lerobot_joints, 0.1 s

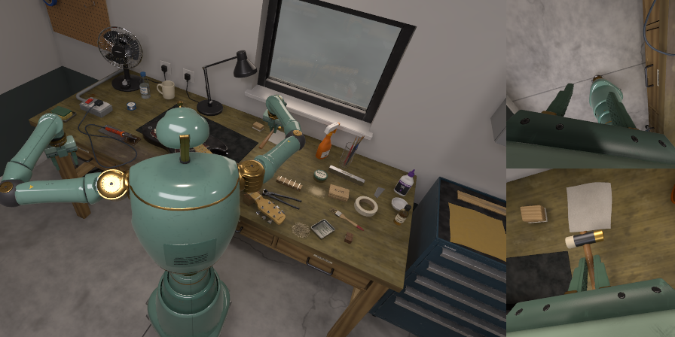R joints 94 56 -87 65 107 -99 77, 581 -505 144, 18 -17 -97, -60 -80 3, 12. L joints -48 85 70 117 144 -133 95, 330 471 206, 0 0 -100, 39 -92 0, 60. Torso joints 364. Base. Camera -776 34 1225, 68 -23 -69, -21 -97 12
{"right_j1.pos": 94.5, "right_j2.pos": 56.4, "right_j3.pos": -87.2, "right_j4.pos": 65.4, "right_j5.pos": 107.4, "right_j6.pos": -98.9, "right_j7.pos": 77.0, "right_grip.pos": 11, "left_j1.pos": -48.3, "left_j2.pos": 85.1, "left_j3.pos": 69.9, "left_j4.pos": 117.1, "left_j5.pos": 143.7, "left_j6.pos": -132.9, "left_j7.pos": 95.1, "left_grip.pos": 55, "t1.pos": 363.6, "forward.pos": 0.0, "left.pos": 0.0, "turn_left.pos": 0.0}

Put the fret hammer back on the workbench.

{"right_j1.pos": 93.4, "right_j2.pos": 56.4, "right_j3.pos": -87.2, "right_j4.pos": 65.6, "right_j5.pos": 106.6, "right_j6.pos": -97.6, "right_j7.pos": 76.7, "right_grip.pos": 0, "left_j1.pos": -48.3, "left_j2.pos": 85.1, "left_j3.pos": 69.9, "left_j4.pos": 117.1, "left_j5.pos": 143.7, "left_j6.pos": -132.8, "left_j7.pos": 95.0, "left_grip.pos": 55, "t1.pos": 363.6, "forward.pos": 0.0, "left.pos": -0.1, "turn_left.pos": 0.0}
